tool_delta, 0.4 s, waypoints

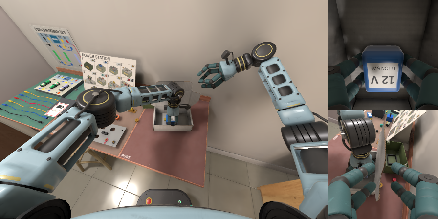R 179 303 441, -82 56 13, 1 -21 98, 25, tips 19 -20 131, 19 21 131, -19 21 131, -19 -21 131. L 46 544 384, -1 100 0, 0 0 -100, 51, tips 19 33 131, 19 -34 131, -19 -34 131, -19 33 131. Base. Camera 1369, 0 76 65, 100 0 0

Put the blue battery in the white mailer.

R499501516500500500501t500500500i500500500m500500500r500500500 L500501492500500500501t500502500i500498500m500498500r500502500 B500500500
